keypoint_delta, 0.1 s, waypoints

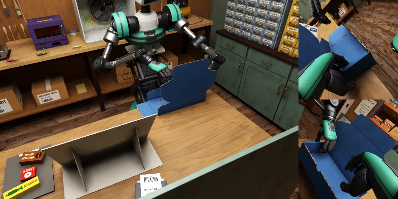R 60 654 1102, 28 94 -21, 75 -35 -56, 35, tips 15 22 124, 21 70 125, 4 75 125, -13 73 121, -27 75 109. L 268 742 1120, 0 100 1, 94 0 33, 35, tips 15 -26 124, 22 -75 125, 3 -75 125, -13 -74 121, -27 -76 109. Base. Camera 1584, -4 58 81, 100 6 0

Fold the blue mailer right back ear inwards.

R462499467491502508501502504t500499500i500503500m500497499r500500500l500501500 L500470500506500502494500498t500504500i499500500m501500500r500501500l500501500 B500500500
